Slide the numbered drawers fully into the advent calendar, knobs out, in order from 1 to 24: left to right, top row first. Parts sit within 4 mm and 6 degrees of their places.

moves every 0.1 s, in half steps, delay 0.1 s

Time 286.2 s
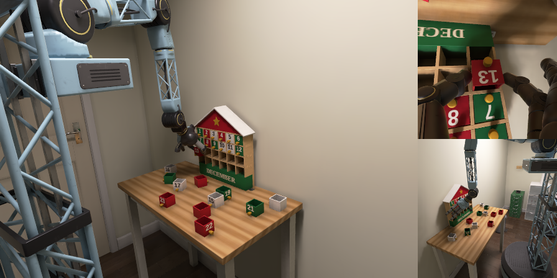C515 R479602586534573559424484563051t500461676i530595676m500536678r470595676e448436538

Ri500520489m500505500r500520489
R500500500500502500500t500497500i500522486r500522486
Ri500515489r500515489
Ri500511491r500511491
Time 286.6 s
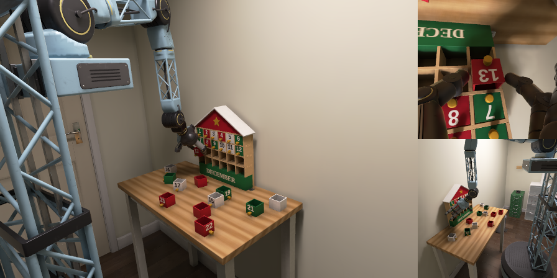C515 R479602587534573559425484564060t500457676i530617663m500540678r470617663e448436538

R493496493501500501500t500501500
R478492480506500505500i500504496r500504496
R465488473510500507500i500502498r500502498
R457490479510500507500i500502499
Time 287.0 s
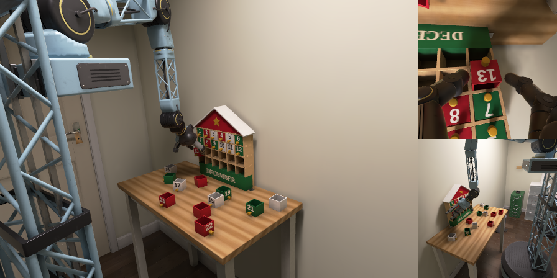C515 R475601583532572561425479563060t500457676i530623657m500540678r470623657e449435537

R455492499507500507500
R456496524r500501500
R469496539e480502506
R492496539
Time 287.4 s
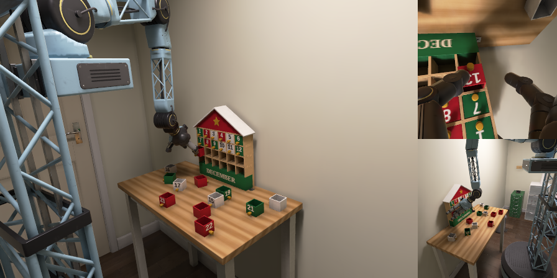C515 R466599587530571564426475563060t500457676i530625657m500540678r470626656e446435538

R514496532
R525496526
R528496526t500499500
R528498523
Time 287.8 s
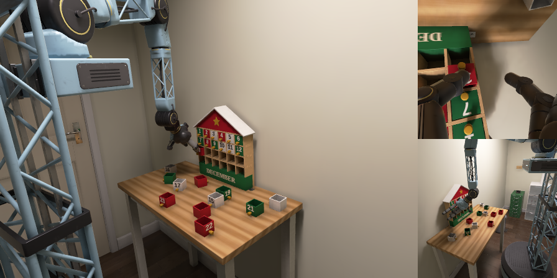C515 R470599593530571563426475563060t500458676i530625657m500540678r470625657e447434537

R522496518
R512498508
hold
hold
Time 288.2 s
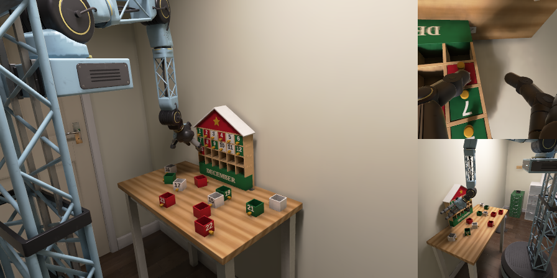C515 R472599594530572563426475563059t500458676i530625657m500540678r470625657e448434537

R482498484
R460500460501502499500
R455506434500522500500e461502513
R470508420500546500500e450506516
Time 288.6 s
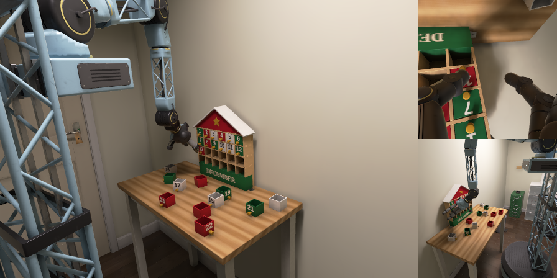C515 R466599587534571561430475567060t500457676i530625657m500540678r470625657e444434538

R493512417497560500500
R506514423496566502500
R514514426496570502500
R518514427496572502500e500514503
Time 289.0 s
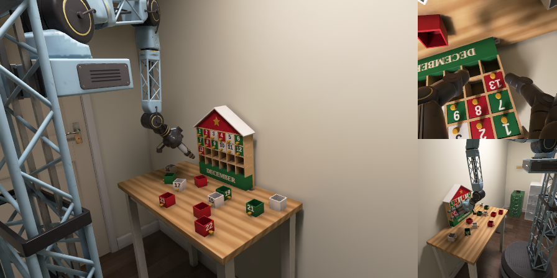C515 R468601571556573540466475591060t500457676i530625657m500541678r470625657e435435541

R518514424496574502500e538518494
R524516421497578503500
R522516420497578503500
R520514420497578503500
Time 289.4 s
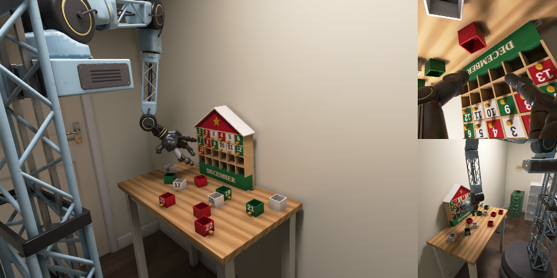C515 R472604554567574506517476595060t500457676i530625657m500541678r470625657e442439540

R522514420497580506500
R529516418497580506500
R529516418499580504500
R528516420499580504500
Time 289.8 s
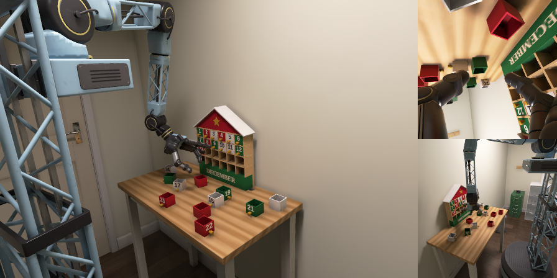C515 R477607536558576471566477572060t500457676i530625657m500541678r470625657e456442536

R528514420500580506500
R531516417502580504500
R532516415502580504500
R532514415502578504500
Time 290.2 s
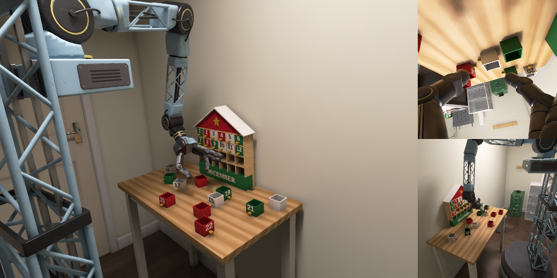C515 R481610519533577446594478526060t500457676i530625657m500541678r470625657e477446525

R532514415504578504500
R532516412504580504500
R533516411503580503500
R532514412503578503500e602510390
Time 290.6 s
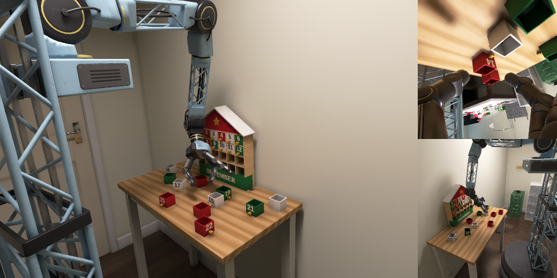C515 R486613501499579439594480472060t500457676i530625657m500540678r470625657e499449507

R528512423504568501500
R522510438504554501500
R514506458501536501500
R506502481
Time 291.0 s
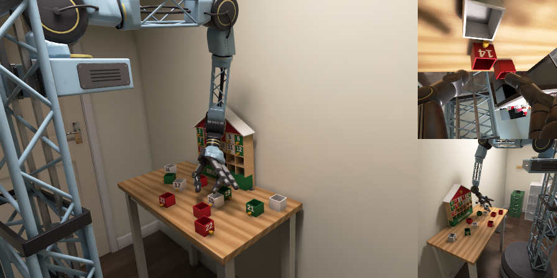C515 R490615488476580446576481438060t500457676i530625657m500541678r470625657e513450489

R503502497500504500500
R499500501
R500500500
R495508493
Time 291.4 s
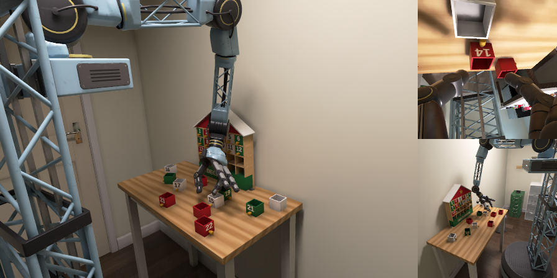C515 R490615488475580446575481436060t500457676i530625657m500541678r470625657e514450488

R485522484
R478534480
R484540482
R493542490
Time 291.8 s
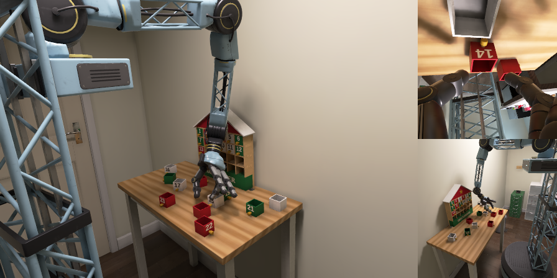C515 R487621485475580446575481436060t500457676i530625657m500541678r470625657e514455489

R496544496e496540510
R499542499e495534512
R500540500
R500530500
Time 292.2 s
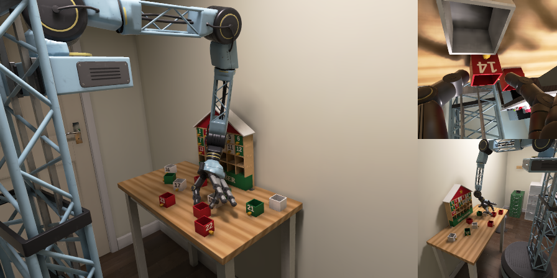C515 R486630484474580446575481436060t500457676i530625657m500540678r470625657e513464490

R501512501
hold
hold
hold
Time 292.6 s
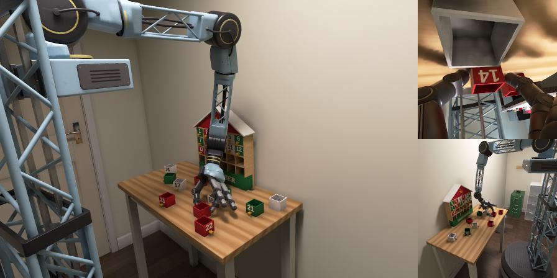C515 R487632484475580446575481436060t500457676i530625657m500541678r470625657e513465490

Rt500503500m500496500
Rt500505500m500495500
Rm500495500
Rt500505500m500495500
Rt500505500m500495500
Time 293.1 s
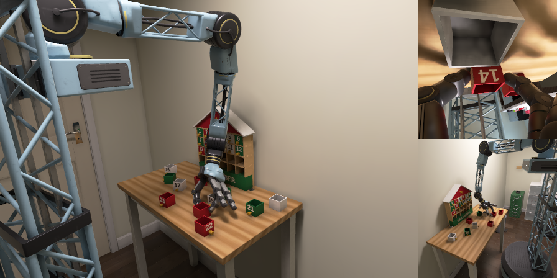C515 R487632484475580446575481436052t500461676i530625657m500536678r470625657e513465490

Rt500505500
Rt500502500i500499501m500495499r500499501
Rt500502499i500496504r500496503
Ri500494505r500494505
Ri500494505
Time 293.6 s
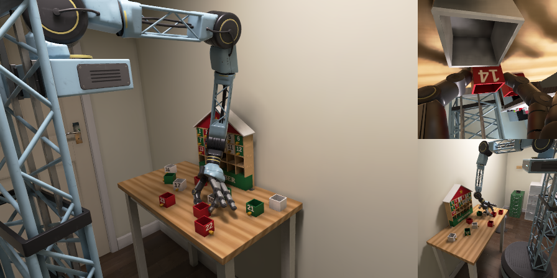C515 R487632484475580446575481436049t500462676i530622660m500534678r470621660e513465490

Ri500495504r500493506
Ri500495504m500496499r500493505
Rr500495503
R500482500t500506499i500497502m500492498r500499500
